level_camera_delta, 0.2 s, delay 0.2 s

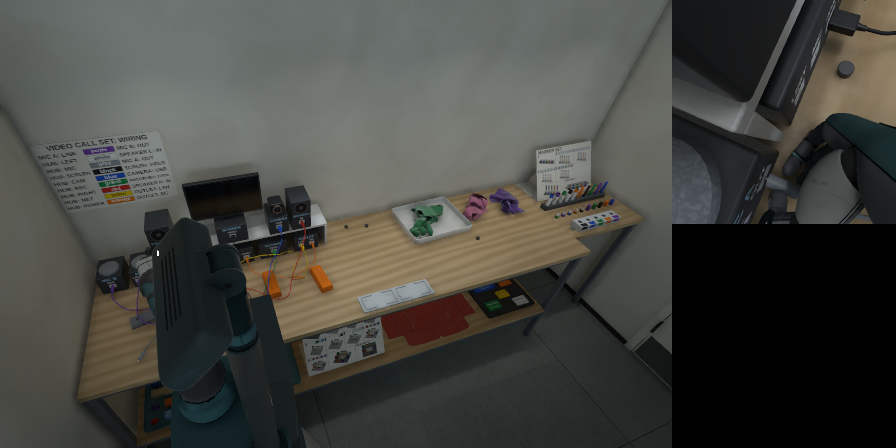R -762 1247 1023, -77 59 22, 63 73 24, 10, tips 17 29 106, 18 65 108, 7 43 74. Base. Camera 1282, 2 66 75, 100 -3 0

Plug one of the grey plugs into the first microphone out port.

R502498485501499501500t500499500i500501499m500500500 B500500500
